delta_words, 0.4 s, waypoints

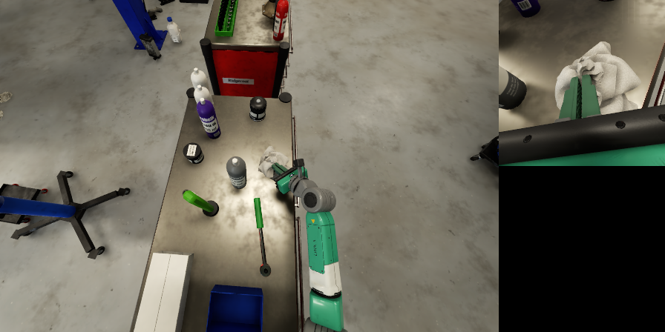R 106 622 239, -43 57 69, 85 0 53, 3. Base. Camera 1651, 0 93 36, 100 0 0

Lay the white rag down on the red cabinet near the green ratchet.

R right 1 down 29 near 1 tipaway 0 close 3
